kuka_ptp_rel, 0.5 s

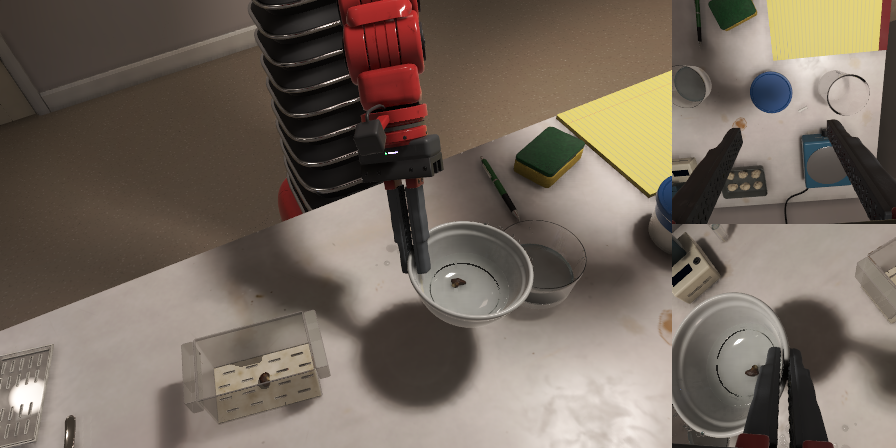R joints 14 6 -27 26 -51 -26 -159, 670 -193 121, 58 -15 -80, -63 -71 -31, 6. L joints 32 37 -17 2 12 -38 5, 700 223 349, 0 0 -100, 0 100 0, 80. Torso joints 719. Camera 989 -363 619, -63 17 -76, 38 92 -11

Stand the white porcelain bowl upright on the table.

R: PTP_REL {A1 7.47, A2 -0.90, A3 0.91, A4 -1.93, A5 4.27, A6 1.83, A7 4.00}
R: GRIP(0.0)
L: PTP_REL {A1 0.06, A2 -0.01, A3 -0.03, A4 0.02, A5 0.02, A6 -0.01, A7 0.01}
